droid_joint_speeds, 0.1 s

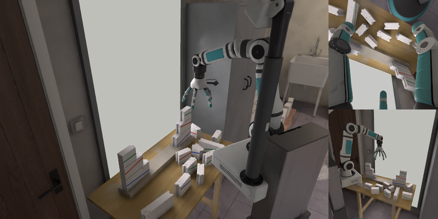R joints -9 5 107 0 68 -81, 514 70 563, 0 0 -100, 0 100 0, 158, tips 0 -90 147, 85 -28 147, 53 73 147, -53 73 147, -85 -28 147. Torso joints 836. Base. Camera -544 784 1141, 81 -37 -45, -43 -90 -3

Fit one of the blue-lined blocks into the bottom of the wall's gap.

[-0.01, 0.00, 0.00, 0.00, 0.00, 0.01, 0.00, 0.000, 0.000, 0.000, 0.000, 0.000, 0.000, 0.000, 0.000, 0.000, 0.000, 0.000, 0.000, 0.000, 0.000, 0.000, 0.000, 0.238, -0.144, 0.00]
